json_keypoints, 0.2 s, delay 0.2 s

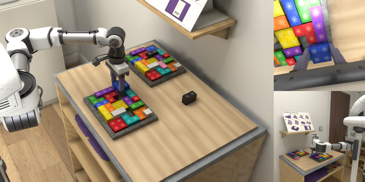R 656 145 73, 0 1 -100, 1 100 0, 54. Base. Camera 148 -792 953, 41 64 -65, 84 -54 0
{"arm": {"points": [656.2, 144.7, 193.1, 655.3, 108.3, 72.9, 656.0, 182.2, 73.3]}, "base": [0.0, 0.0, 0.000]}

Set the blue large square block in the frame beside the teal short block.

{"arm": {"points": [655.8, 143.8, 184.6, 655.0, 112.9, 64.4, 655.5, 175.9, 64.7]}, "base": [-0.2, 0.2, 0.000]}
